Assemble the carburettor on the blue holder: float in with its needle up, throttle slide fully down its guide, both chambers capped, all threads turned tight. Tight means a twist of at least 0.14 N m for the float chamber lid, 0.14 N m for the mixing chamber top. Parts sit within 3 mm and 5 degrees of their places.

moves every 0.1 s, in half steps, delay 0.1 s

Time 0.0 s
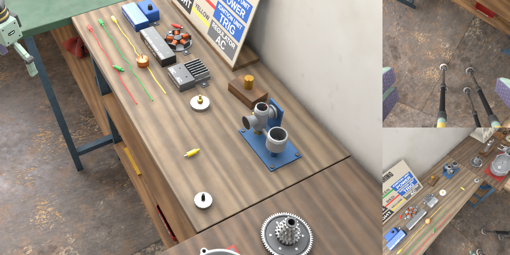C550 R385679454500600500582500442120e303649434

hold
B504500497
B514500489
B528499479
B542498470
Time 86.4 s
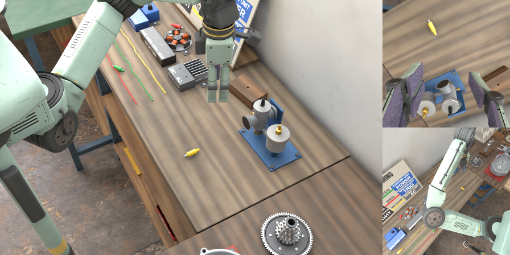C550 R513662415500600500498500600060e456640474

hold
hold
hold
hold
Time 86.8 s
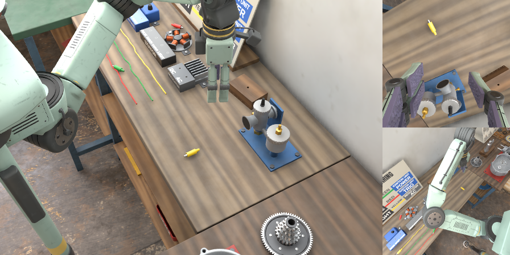C550 R513662415500600500498500600060e456640474

hold
hold
hold
hold
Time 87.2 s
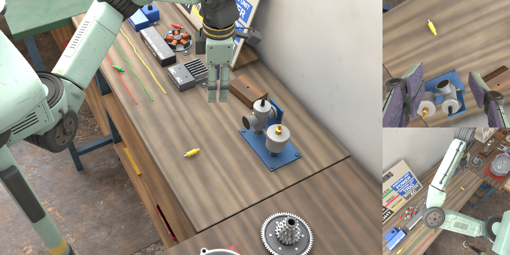C550 R513662415500600500498500600060e456640474

done
